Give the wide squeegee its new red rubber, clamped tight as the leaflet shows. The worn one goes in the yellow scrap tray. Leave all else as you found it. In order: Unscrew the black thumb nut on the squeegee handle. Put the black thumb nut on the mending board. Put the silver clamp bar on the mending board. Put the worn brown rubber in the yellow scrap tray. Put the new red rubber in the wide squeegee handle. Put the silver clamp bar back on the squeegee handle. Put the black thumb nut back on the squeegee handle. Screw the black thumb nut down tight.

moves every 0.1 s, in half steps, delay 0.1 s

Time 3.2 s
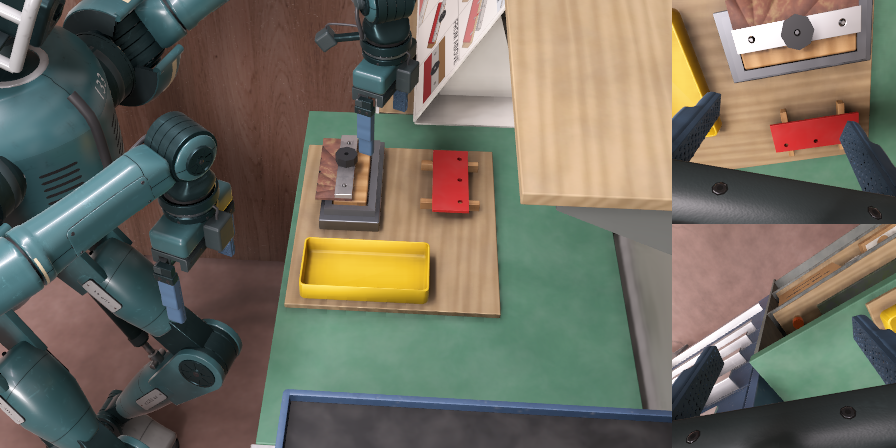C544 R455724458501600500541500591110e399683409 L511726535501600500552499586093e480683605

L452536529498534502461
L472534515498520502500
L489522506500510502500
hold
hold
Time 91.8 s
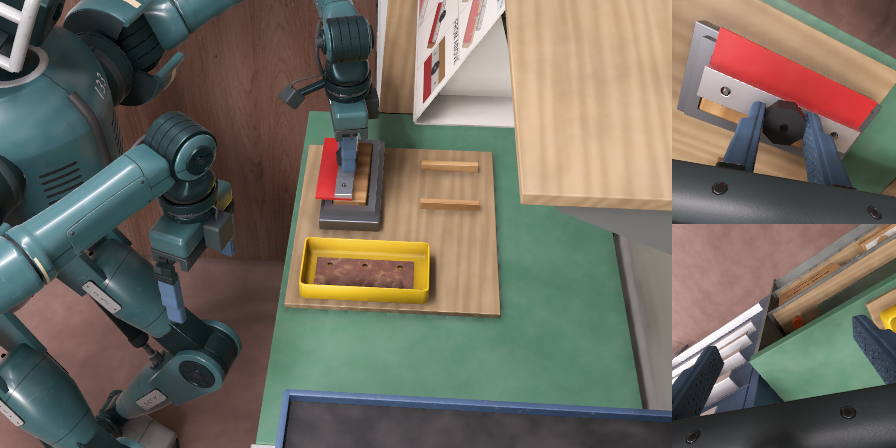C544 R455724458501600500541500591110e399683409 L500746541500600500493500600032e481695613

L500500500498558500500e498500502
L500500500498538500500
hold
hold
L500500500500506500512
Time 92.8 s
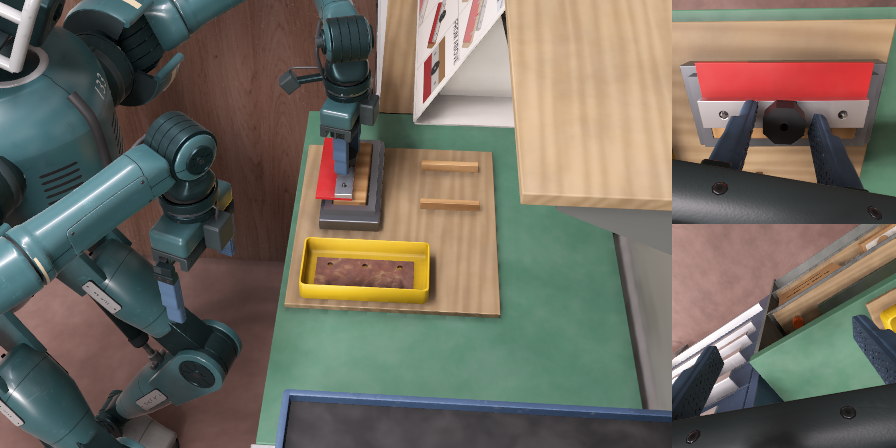C544 R455724458501600500541500591110e399683409 L500746541500600500531500595044e481696613

L500460500
L499438506
L499426514500500500540
L497424531
L497432549
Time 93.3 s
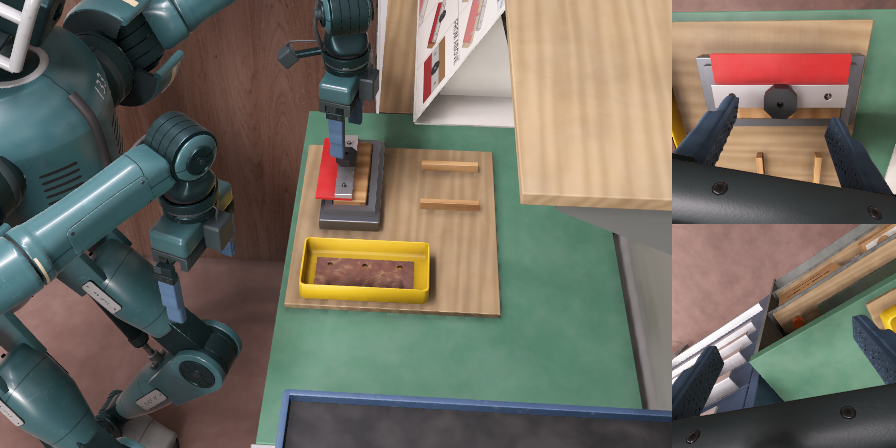C544 R455724458501600500541500591110e399683409 L500733542500600500531500595079e480692613

L495444564e471490540
L496454570
L494466558
L497476541
L500488520
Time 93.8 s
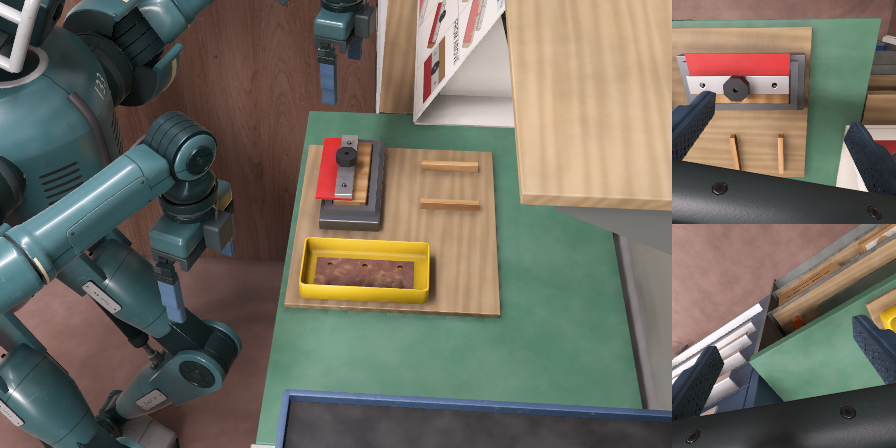C544 R455724458501600500541500591110e399683409 L498718558500600499531501595110e473691623

hold
hold
hold
hold
hold
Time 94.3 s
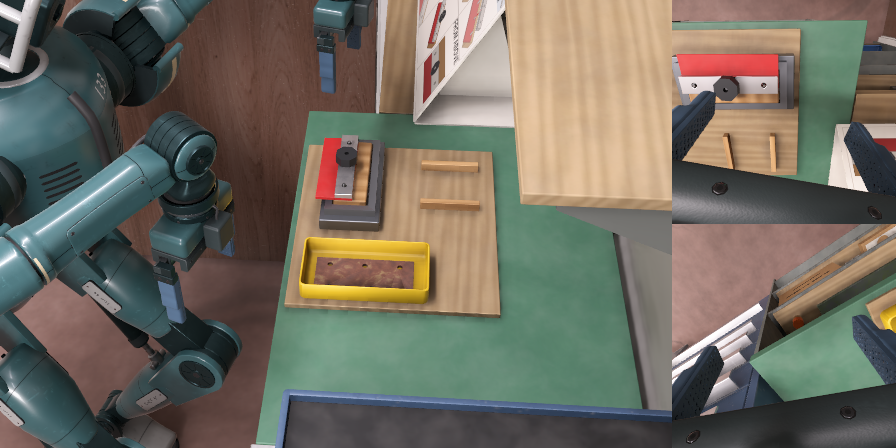C544 R455724458501600500541500591110e399683409 L498717561500600500531500595110e472691625

hold
hold
hold
hold
hold
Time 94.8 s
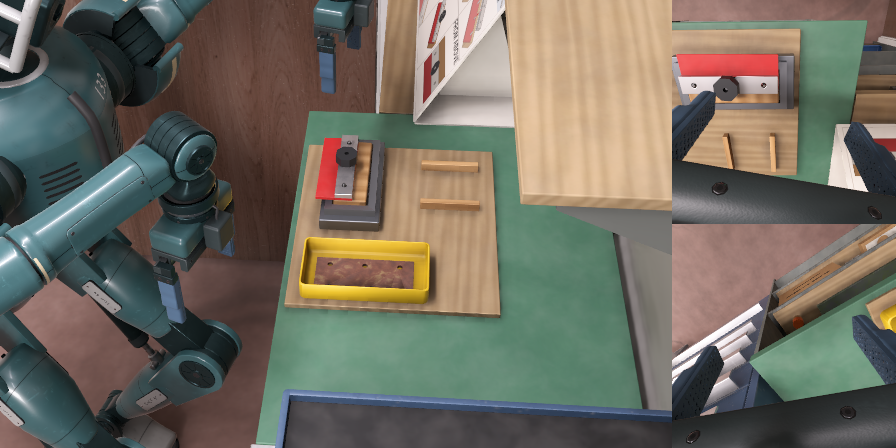C544 R455724458501600500541500591110e399683409 L498717561500600500531500595110e472691625

done
